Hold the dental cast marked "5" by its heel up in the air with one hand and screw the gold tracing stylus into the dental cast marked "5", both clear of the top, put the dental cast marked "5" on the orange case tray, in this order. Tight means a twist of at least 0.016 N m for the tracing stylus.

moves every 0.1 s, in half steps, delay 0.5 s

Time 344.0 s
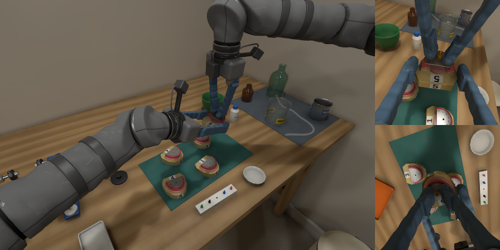C538 R522578369500600500558500419012e605519361 L520583368568539562567500426066e435552254

R500500500500360500500
R500498500500360500500
R500500500500360500500
R500498500500360500500
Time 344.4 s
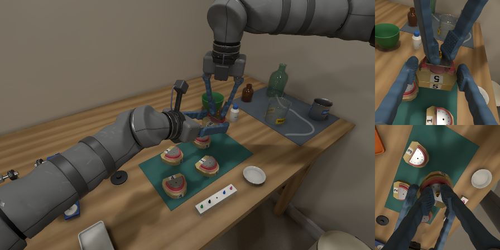C538 R522578369500600500598500482012e605515361 L520583368568539562567500426066e435552254

R500500500500360500500
R500500500500360500500
R500500500500362500500
R502500500500376498500
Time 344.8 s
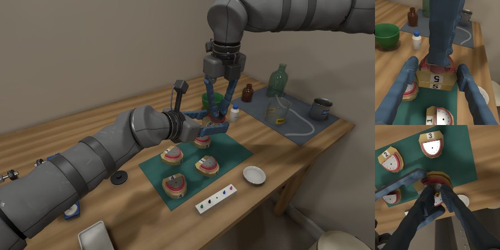C538 R522578369500600500584500555012e605511361 L520583368568539562567500426066e435552254

R500498500500396500500
R500500500500432500500
hold
R500500500500486500500
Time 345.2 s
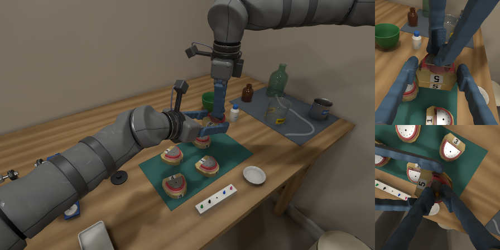C538 R522578369500600500522500597012e605507361 L520583368568539562567500426066e435552254

hold
hold
hold
hold
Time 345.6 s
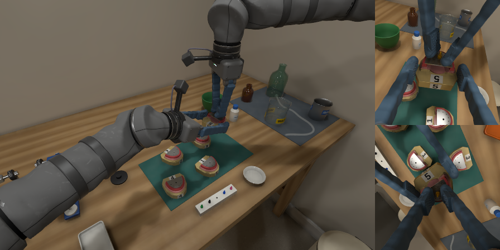C538 R522578369500600500470500595012e604504360 L520583368568539562567500426066e435552254

R500502502500500498500
hold
hold
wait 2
R500500498500500500488
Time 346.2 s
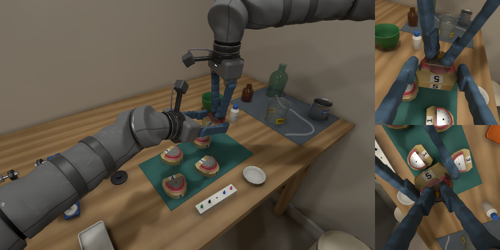C538 R522578369500600500466500594012e604504360 L520583368568539562567500426066e435552254

hold
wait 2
R500500500
hold
R500500500500514500500
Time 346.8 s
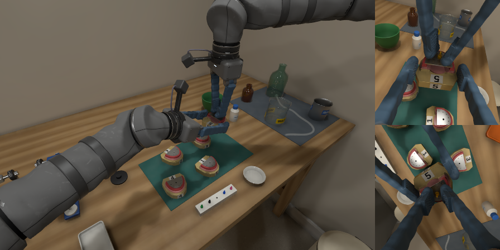C538 R522578370501600500466500594012e604504360 L520583368568539562567500426066e435552254

R500500500500538500500e503512504
R500500500500570500500
R500500500500600500500
R500500500502622500500
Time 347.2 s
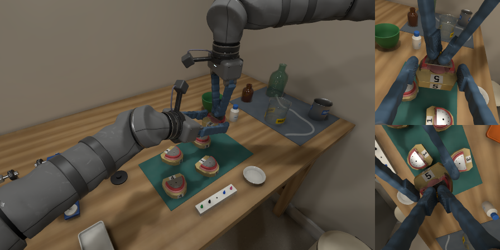C538 R522578369501600500466500594002e604503360 L520583368568539562567500426066e435552254

R500500500502632502500
R500500500502638502500
R500500500502640502500
R500500500500640500500e501528504
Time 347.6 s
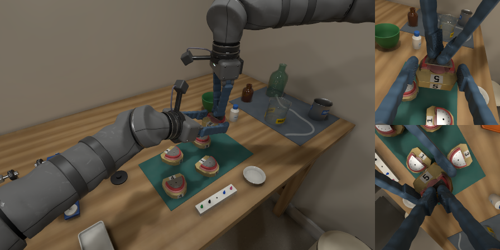C538 R522578369501600500489500599002e604505360 L520583368568539562567500426066e435552254

R500500500500640500500
R500500500500640500500
R500500500500640500500
R500500500502640500500
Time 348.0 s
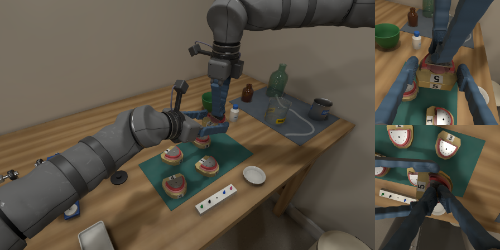C538 R522578369501600501548499588002e604507361 L520583368568539562567500426066e435552254

R500500500502640500500
R500500500502640500500
R500500500500642502500
R500502500500642502500e500538500
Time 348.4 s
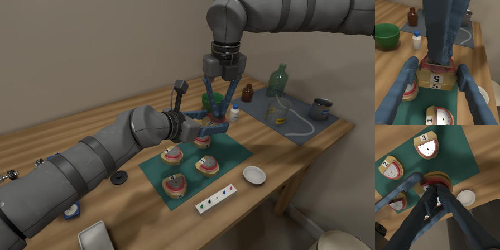C538 R522578369501600500598499520002e604512361 L520583368568539562567500426066e435552254

R500500500500640502500e498540500
R500500500500640500500
R500500500500640500500
R500500500500632500500
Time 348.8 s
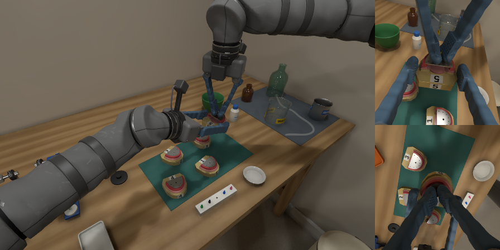C538 R522578369501600501590499455002e604515361 L520583368568539562567500426066e435552254

R500500502500616500500
R500500500500586500500
R500500500500552500500
hold
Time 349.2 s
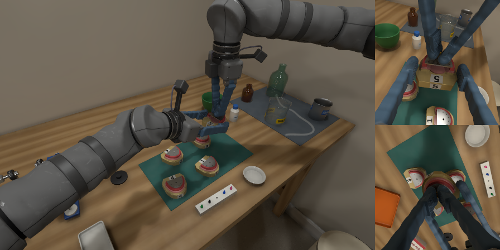C538 R522578369500600500524500403002e604521361 L520583368568539562567500426066e435552254

hold
hold
hold
hold
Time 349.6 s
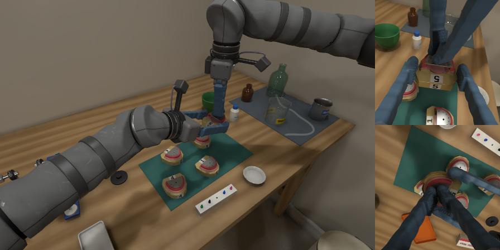C538 R522578369501600500469500405002e603525361 L520583368568539562568500426066e435552254

R500500500500500500510
R500500500500500500506
hold
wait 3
R500500500500486500500
